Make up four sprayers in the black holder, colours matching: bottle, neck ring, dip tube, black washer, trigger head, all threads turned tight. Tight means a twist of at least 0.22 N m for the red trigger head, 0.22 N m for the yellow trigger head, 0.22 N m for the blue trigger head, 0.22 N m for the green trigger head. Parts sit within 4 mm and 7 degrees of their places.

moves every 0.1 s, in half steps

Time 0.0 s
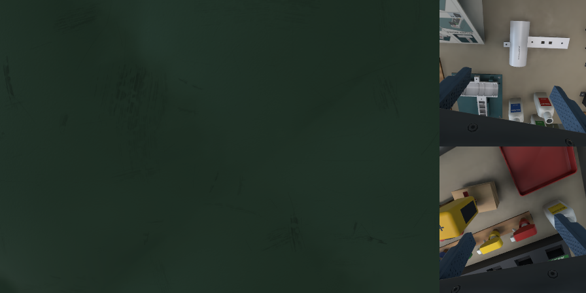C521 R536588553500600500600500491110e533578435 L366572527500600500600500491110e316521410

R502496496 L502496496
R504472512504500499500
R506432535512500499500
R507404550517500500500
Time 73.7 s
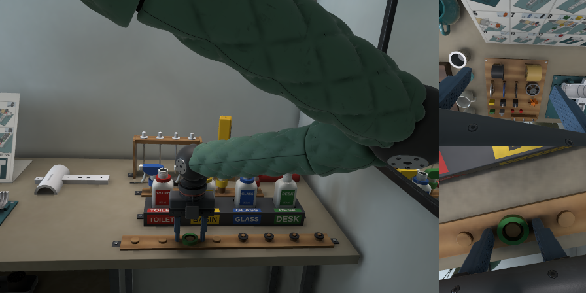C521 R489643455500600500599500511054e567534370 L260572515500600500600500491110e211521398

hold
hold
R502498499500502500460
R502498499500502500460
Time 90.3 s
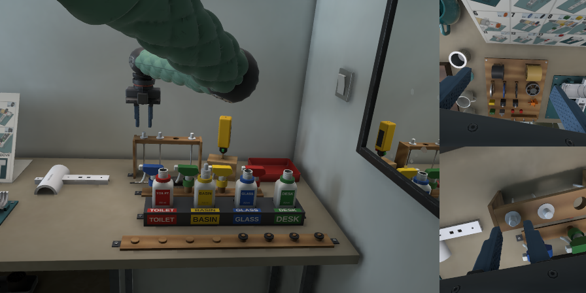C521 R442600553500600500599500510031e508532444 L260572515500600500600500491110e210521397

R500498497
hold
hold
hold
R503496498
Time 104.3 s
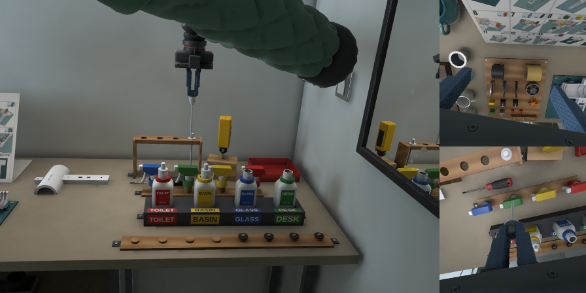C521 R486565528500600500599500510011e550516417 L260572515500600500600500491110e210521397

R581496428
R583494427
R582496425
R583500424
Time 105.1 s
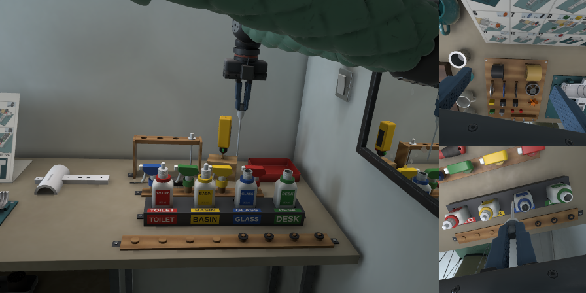C521 R521566496500600500599500510011e573506380 L260572515500600500600500491110e210521398

R544516458
R523516478
R507512492
R499508498
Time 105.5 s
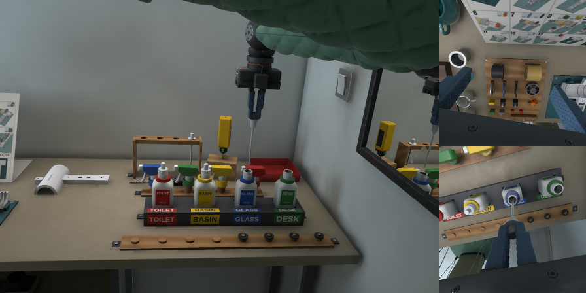C521 R527569491500600500599500510011e576505374 L260572515500600500600500491110e211521398

R499504498
R500500497
hold
hold
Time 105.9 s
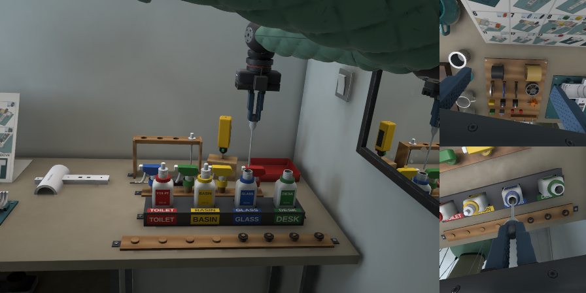C521 R527570491500600500599500510011e576505374 L260572515500600500600500491110e211521398

hold
hold
hold
R499498498
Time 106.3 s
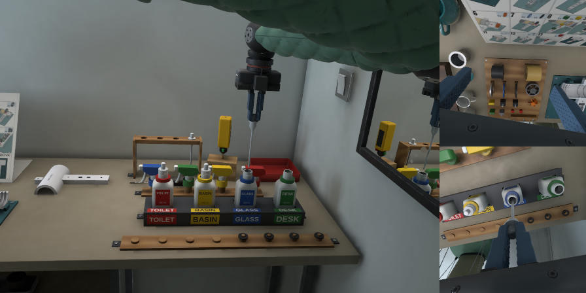C521 R527570491500600500599500510011e576505374 L260572515500600500600500491110e211521398

R497498500
hold
hold
hold
R500516497
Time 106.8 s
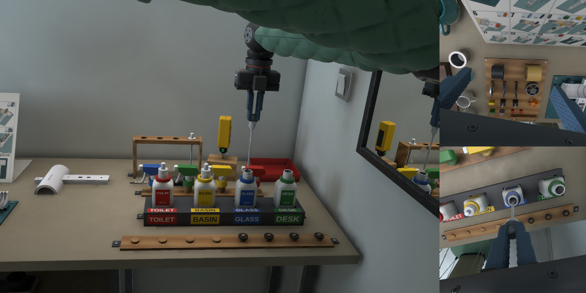C521 R527570491500600500599500510011e575505374 L260572515500600500600500491110e211521398

R500540497
R500568497
R499584498
R499594498e484536519
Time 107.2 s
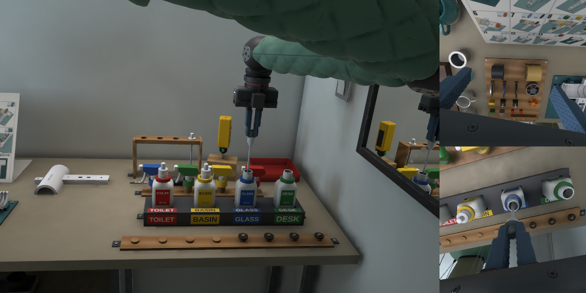C521 R527582491500600500599500510011e574510375 L260572515500600500600500491110e211521398

R500592497e484534519
R500576497
R500558497
R500542497
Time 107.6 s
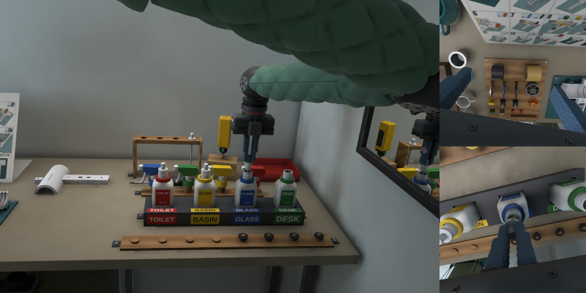C521 R527602491500600499599500510011e572516376 L260572515500600500600500491110e211521398

R500526497
R500516497
R500510497500500500516
R499504498
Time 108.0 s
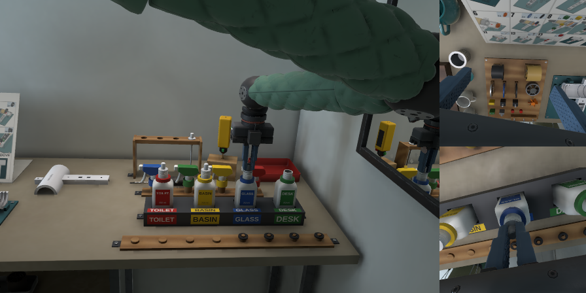C521 R527607491500600500599500510019e571518377 L260572515500600500600500491110e211521398

hold
hold
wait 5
R502496496
hold
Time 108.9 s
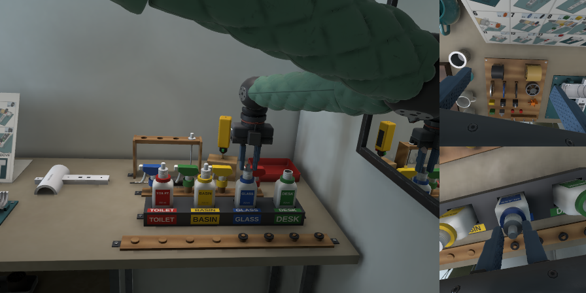C521 R527607491500600500599500510027e571518377 L260572515500600500600500491110e211521398

R500498497
hold
R502496499
R502482499
R498466501
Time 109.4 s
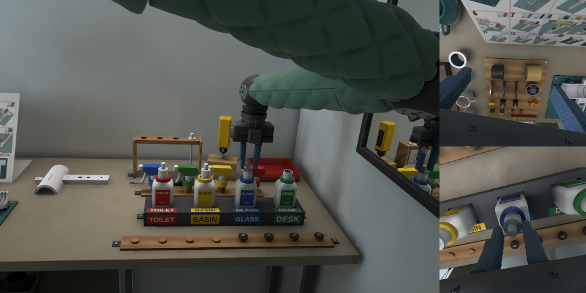C521 R527605491500600500599500510027e571517376 L260572515500600500600500491110e211521398

R489460513
R478462531502500499504
R461468558
R446474579e455526590
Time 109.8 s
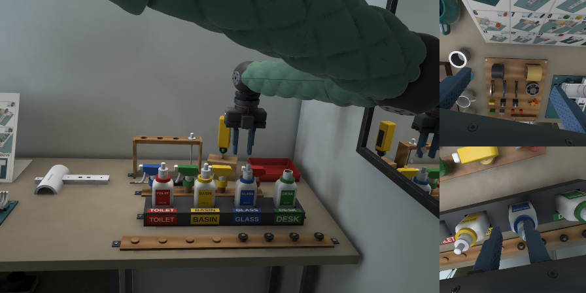C521 R521598501500600500599500510031e569518383 L260572515500600500600500491110e211521398

R439480589e446526602
R439484589500500500500
R439488587
R441488585
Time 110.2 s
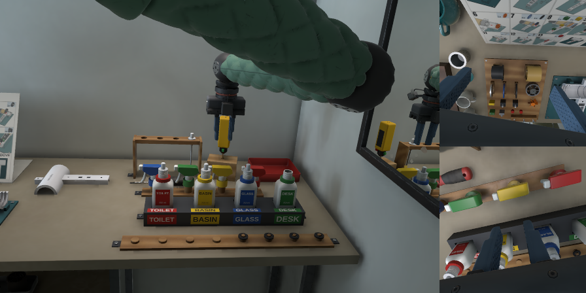C521 R507595521500600500599500510031e558523402 L260572515500600500600500491110e211521398

R441490588
R442494587
R442498590
R444502586e411506595
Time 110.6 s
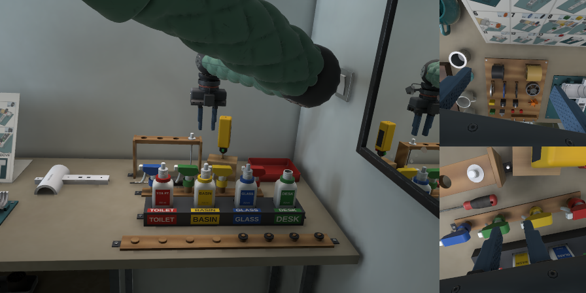C521 R494595541500600499599500510031e542527420 L260572515500600500600500491110e210521397

R444506586e406502591
R450508577e406504581
R465512553
R481514531
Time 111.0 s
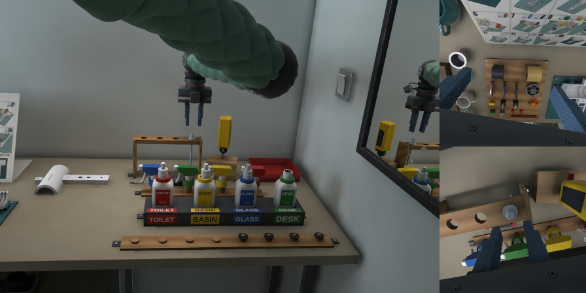C521 R484597555500600499599500510031e526527435 L260573515500600500600500491110e210521397

R495512511
R500508500
R503506498
R502504499
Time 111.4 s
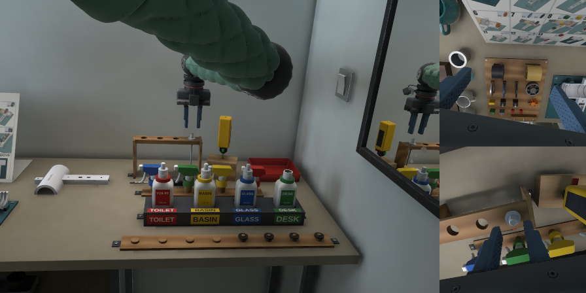C521 R483600557500600500599500510031e524528437 L260572515500600500600500491110e210521397

hold
hold
hold
hold
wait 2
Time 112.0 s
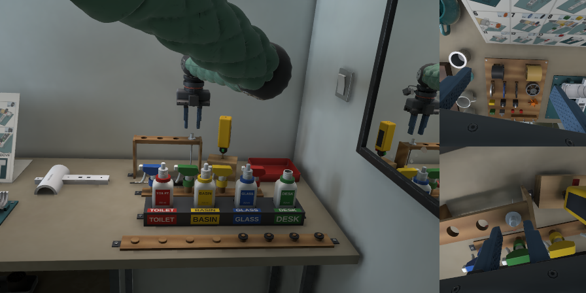C521 R483600557500600500599500510031e524528437 L260572515500600500600500491110e210521397

hold
R504498495
hold
hold
R502496499
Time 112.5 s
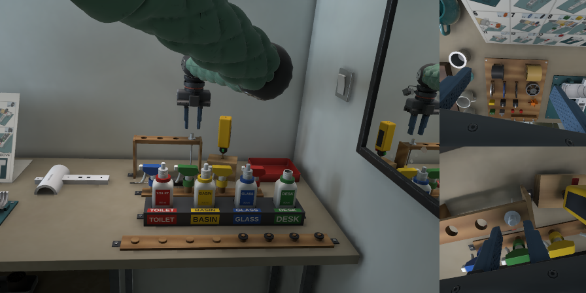C521 R483600557500600500599500510031e524528436 L260572515500600500600500491110e210521397

hold
R502504499
R502516496
R502528496
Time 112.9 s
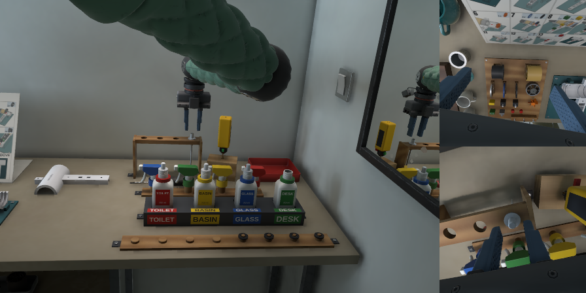C521 R483603557500600500599500510031e523529436 L260572515500600500600500491110e210521397

R500534497
R500530497
R500518497
R502504499
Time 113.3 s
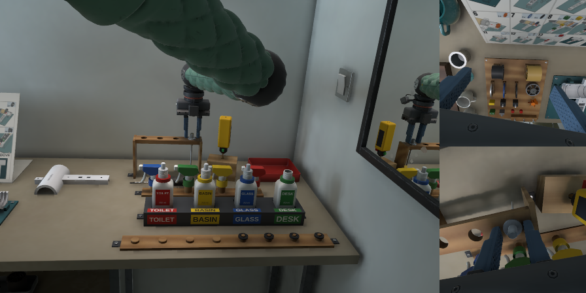C521 R483609557500600500599500510031e521532436 L260572515500600500600500491110e210521397

R503498498
hold
R502498496500500500470
hold
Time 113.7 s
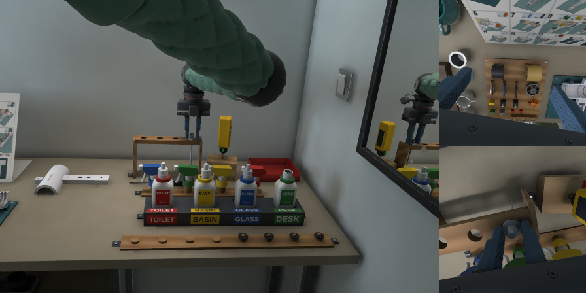C521 R483609557500600500599500510014e521532436 L260572515500600500600500491110e210521397

hold
hold
R502494499
R500480497
R502460496
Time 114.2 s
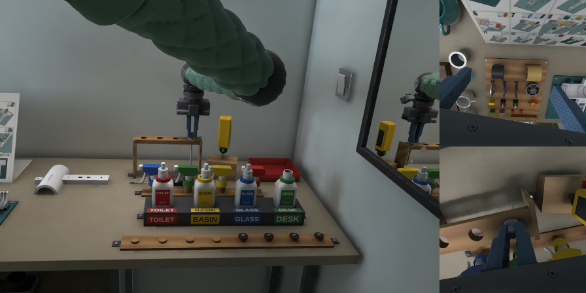C521 R483607557500600500599500510011e521531437 L260572515500600500600500491110e210521397

R503432498e497472517
R502406499e502462516
R500390497e503458518
R502390496e501460519
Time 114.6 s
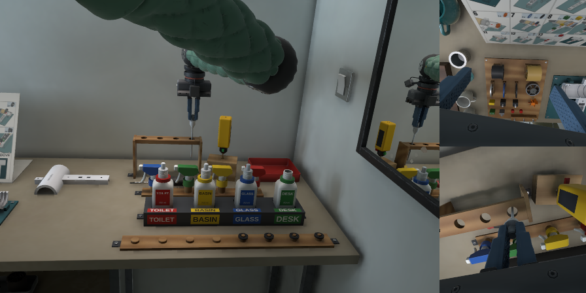C521 R483592557500600500599500510011e526524437 L260572515500600500600500491110e210521397

R500400497e495464521
R504418495e495470516
R521438482
R543458464
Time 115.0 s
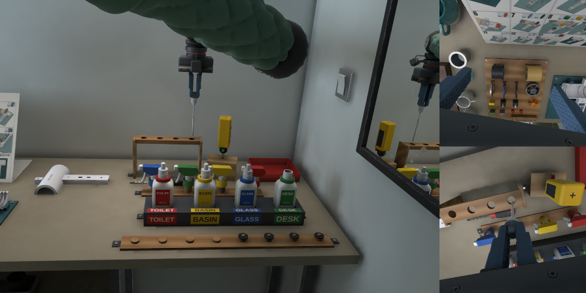C521 R484572557500600500599500510011e531516436 L260572515500600500600500491110e210521397

R563472444
R578476430
R583484427
R586486425
